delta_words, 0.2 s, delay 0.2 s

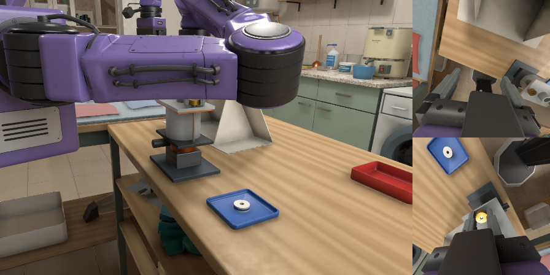R -25 136 703, 0 100 0, -99 0 -11, 26. L -171 69 1006, 0 100 0, 68 0 -74, 94. Base. Camera 328, 1 31 95, 100 -2 0

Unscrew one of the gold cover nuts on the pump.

R right 1 away 1 ccw 18 open 15 L right 0 B500500500
